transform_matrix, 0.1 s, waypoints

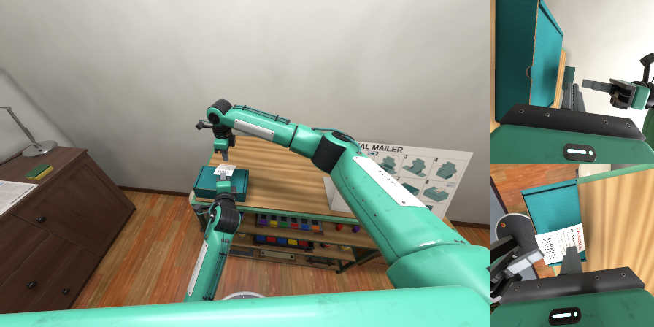R 651 52 183, 0 0 -100, 99 -17 0, 0. L 571 62 156, 98 10 -20, 20 -4 98, 0. Base. Camera 140 -7 661, 70 -3 -71, -5 -100 0
right matrix: 0.165 0.986 0.002 0.651 0.986 -0.165 -0.001 0.052 -0.001 0.002 -1.000 0.183; gripper: 0.000
left matrix: -0.085 0.200 0.976 0.571 0.995 -0.040 0.095 0.062 0.058 0.979 -0.195 0.156; gripper: 0.000
base: 0.000 0.000 0.000

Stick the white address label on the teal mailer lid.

right matrix: 0.164 0.986 0.011 0.651 0.986 -0.164 0.001 0.053 0.002 0.010 -1.000 0.183
left matrix: -0.083 0.197 0.977 0.571 0.995 -0.042 0.093 0.063 0.059 0.980 -0.192 0.156
base: 0.001 0.000 0.000
